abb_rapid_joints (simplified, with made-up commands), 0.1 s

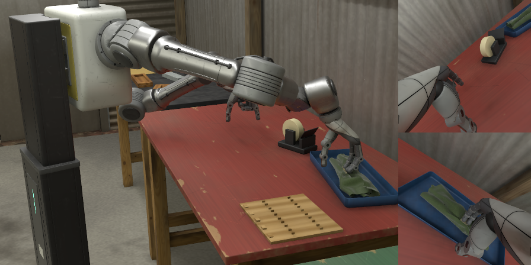R joints 40 76 -61 106 53 -62 74, 598 -466 59, -23 11 -97, 87 -42 -25, 55, tips 13 16 134, 25 86 135, 6 88 136, -12 87 131. L joints 30 15 -36 108 15 -86 29, 625 56 75, 0 0 -100, -93 36 0, 65, tips 10 5 133, 16 -107 136, 7 -47 80, -11 -44 71. Torso joints 751. Base. Camera -512 -1651 680, 46 83 -31, 87 -50 -4
T_ROB_R: MoveAbsJ [39.7,76.1,-61.1,105.6,53.0,-62.0,73.8], v10, fine, tool0;
T_ROB_R: g_MoveTo 55.1;
T_ROB_R: Set_thumb [12.9,15.6,133.6];
T_ROB_R: Set_index [24.8,86.3,135.3];
T_ROB_R: Set_middle [6.1,87.6,135.7];
T_ROB_R: Set_ring [-11.7,86.6,131.4];
T_ROB_L: MoveAbsJ [29.6,15.5,-35.5,108.1,14.9,-86.3,29.1], v10, fine, tool0;
T_ROB_L: g_MoveTo 65.3;
T_ROB_L: Set_thumb [9.6,4.5,133.4];
T_ROB_L: Set_index [16.2,-106.8,135.5];
T_ROB_L: Set_middle [6.8,-47.1,79.9];
T_ROB_L: Set_ring [-10.7,-43.5,71.2];
Set_torso [751.0];
Set_base [0.0,0.0,0.0];

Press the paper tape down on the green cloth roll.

T_ROB_R: MoveAbsJ [38.8,76.2,-61.1,106.5,52.1,-61.9,74.8], v60, fine, tool0;
T_ROB_R: g_MoveTo 54.1;
T_ROB_R: Set_thumb [12.7,15.5,133.9];
T_ROB_R: Set_index [24.9,86.1,135.3];
T_ROB_R: Set_middle [6.8,86.2,135.5];
T_ROB_L: g_MoveTo 65.4;
T_ROB_L: Set_thumb [9.3,4.7,133.3];
T_ROB_L: Set_index [16.3,-107.1,135.5];
T_ROB_L: Set_middle [6.8,-47.3,80.2];
T_ROB_L: Set_ring [-10.7,-43.4,71.0];
Set_base [-0.1,0.1,0.0];
